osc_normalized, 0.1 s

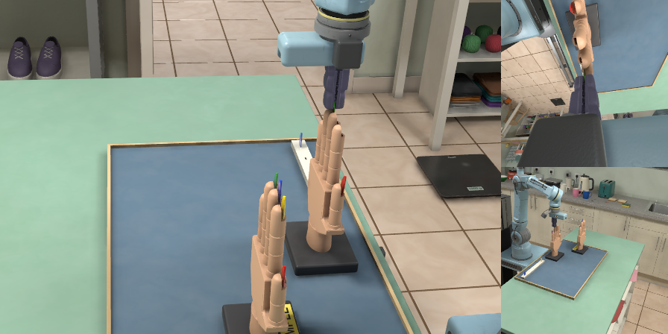R 406 -116 248, 0 1 -100, 100 1 0, 1. Camera 676 782 688, -15 -85 -51, -99 15 5

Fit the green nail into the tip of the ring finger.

[0.000, 0.000, 0.000, 0.000, 0.000, 0.000, 0.53]
